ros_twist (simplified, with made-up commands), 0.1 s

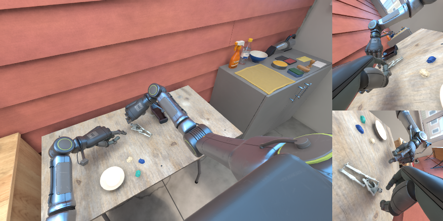R 762 -181 58, 50 14 -86, -28 96 0, 20, tips 18 29 148, 18 83 149, 7 52 88, -11 48 79, -25 46 71. L 664 -30 46, 13 -35 -93, -33 87 -37, 0, tips 39 -93 112, 34 -131 144, 6 -48 76, -12 -44 70, -26 -45 65. Camera 128 -42 738, 62 -35 -70, -49 -87 0

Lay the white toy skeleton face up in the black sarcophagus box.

right_twist: {linear: {x: -0.002, y: 0.036, z: -0.002}, angular: {x: 0.00, y: -0.01, z: 0.46}}
right_gripper: {position: 0.020}
right_thumb: {thumb_x: 0.000, thumb_y: 0.000, thumb_z: 0.000}
right_index: {index_x: 0.000, index_y: 0.000, index_z: 0.000}
right_middle: {middle_x: 0.000, middle_y: 0.000, middle_z: 0.000}
right_ring: {ring_x: 0.000, ring_y: 0.000, ring_z: 0.000}
right_little: {little_x: 0.000, little_y: 0.000, little_z: 0.000}
left_twist: {linear: {x: 0.000, y: 0.000, z: 0.000}, angular: {x: 0.00, y: 0.00, z: 0.00}}
left_gripper: {position: 0.000}
left_thumb: {thumb_x: 0.000, thumb_y: 0.000, thumb_z: 0.000}
left_index: {index_x: 0.000, index_y: 0.000, index_z: 0.000}
left_middle: {middle_x: 0.000, middle_y: 0.000, middle_z: 0.000}
left_ring: {ring_x: 0.000, ring_y: 0.000, ring_z: 0.000}
left_little: {little_x: 0.000, little_y: 0.000, little_z: 0.000}
